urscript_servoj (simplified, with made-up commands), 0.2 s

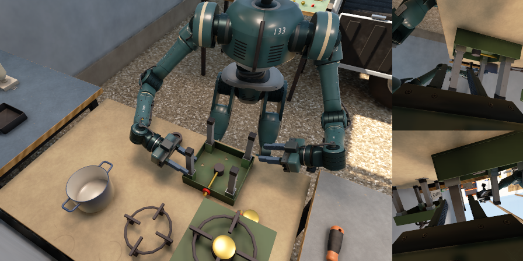R joints 31 41 -31 81 -60 61 102, 533 -161 97, 25 93 -26, -97 25 0, 48. L joints 30 21 -16 91 -86 98 112, 437 84 117, -22 -87 -44, 97 -25 0, 48. Torso joints 353. Base. Camera 990 -11 803, -65 -17 -74, -24 97 -2
right: servoj([0.5432, 0.7133, -0.5403, 1.4051, -1.0501, 1.0673, 1.7727])
right: rq_move(143)
left: servoj([0.5194, 0.3709, -0.2785, 1.5839, -1.5057, 1.7178, 1.9591])
left: rq_move(143)
set_torso([0.353])
set_base([0.000, 0.000, 0.0000])

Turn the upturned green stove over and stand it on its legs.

right: servoj([0.5083, 0.6517, -0.4765, 1.3732, -0.9558, 1.0818, 1.6825])
left: servoj([0.4855, 0.3286, -0.2493, 1.5503, -1.4398, 1.6937, 1.9238])
set_base([0.000, 0.000, 0.0001])
